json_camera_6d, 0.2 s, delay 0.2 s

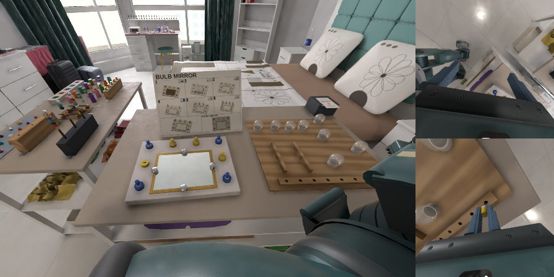R 652 119 560, 0 72 69, 90 31 -32, 13. L -413 160 182, 0 74 67, -50 -58 64, 110. Base. Head -26 42. Camera 1326, 0 -74 -67
{"right": {"position": [0.652, 0.119, 0.560], "rotation": [0.446, -0.618, 0.647, 0.895, 0.308, -0.322], "gripper": 0.013}, "left": {"position": [-0.413, 0.160, 0.182], "rotation": [-0.864, 0.340, -0.371, -0.503, -0.583, 0.638], "gripper": 0.110}, "base": [0.000, 0.000, 0.000], "head": [-0.456, 0.733]}

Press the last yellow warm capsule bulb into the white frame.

{"right": {"position": [0.571, 0.090, 0.540], "rotation": [0.441, -0.618, 0.651, 0.897, 0.306, -0.318], "gripper": 0.000}, "left": {"position": [-0.413, 0.160, 0.182], "rotation": [-0.864, 0.341, -0.370, -0.503, -0.583, 0.637], "gripper": 0.110}, "base": [0.000, 0.000, 0.000], "head": [-0.455, 0.733]}
